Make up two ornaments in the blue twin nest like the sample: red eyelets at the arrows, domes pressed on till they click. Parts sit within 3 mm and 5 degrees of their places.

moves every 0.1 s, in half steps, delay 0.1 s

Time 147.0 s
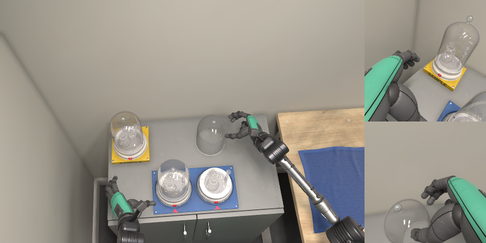C563 R546802397428567520526500596086t514496624i523601622m506592624r489543587l480538570e629791302 L463807339535571561586500450096t515531612i521376612m504376614r488375610l471380589e461793214

Rt499468482i498528485m498534487r498584520l489579523
Rt500485489m499520490r500563495l490573495
Rt501495494m500508494l497538482
Rr501509495l502512489
R498502499t501503502i500498502m500496503r501498502l503503496
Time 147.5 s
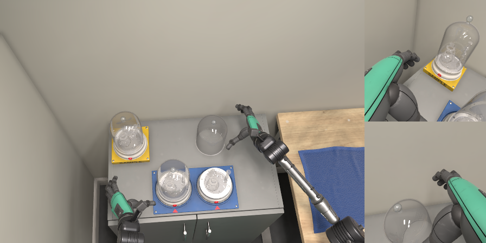C563 R546802397428567520526500596096t515464606i521629607m504630608r487630605l470618591e629791302 L463807339535571561586500450096t515531612i521376612m504376614r488375610l471380589e461793214

R486516504t500504505i500496504m500496504r500495504
R472534508i500496504m500496504l500501499
R465544510t500501501i500499500m499500500
R463546511t500504502i500497501m500498501
R463542509t500501500i500499500m500499500
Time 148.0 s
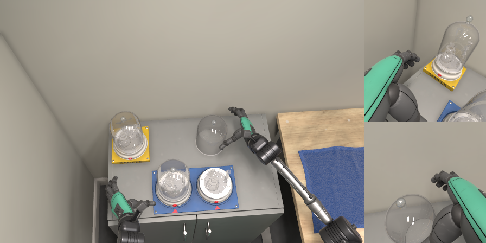C563 R540810399428567520526500597096t515468611i521625611m504625612r487625609l471620589e623792302 L463807339535571561586500450096t515531612i521376612m504376614r488375610l471380589e461793214

R466536508t500504502i500497502m500498501e472496508
R472528508500500500500t500507504i499496503m500497501e477494507
R479522506t500509505i499495503
R489514503t500507504i500496502m500498501
R496504501t500493497i500504499m500502500
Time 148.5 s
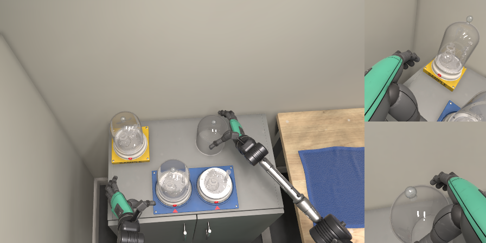C563 R533818401428567519526500597096t515478616i521619614m504622614r487625609l471620589e617791303 L463807339535571561586500450096t515531612i521376612m504376614r488375610l471380589e461793214

hold
hold
hold
hold
Rt500506503i500492505m500495504r500495504l501494505
Rt500511506i500486509m500489508r500490508l501489509
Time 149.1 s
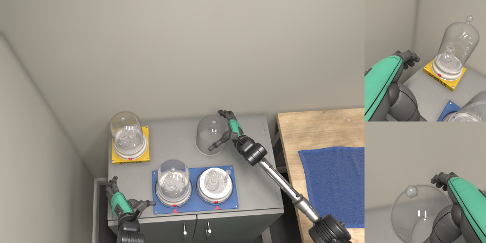C563 R533818401428567519526500597096t515469612i521624613m504624614r487624610l471620589e616791303 L463807339535571561586500450096t515531612i521376612m504376614r488375610l471380589e461793214

Rt500511507i500486509m500488508r500489508l501488510
Ri500487507m500488507r500488507l500490507
Rt500504502i500500499m500488504r500488505l500491506
Rt500497499m500488503r500488503l500490505
Rt501500498i500494502m500500499r500496501l499500500
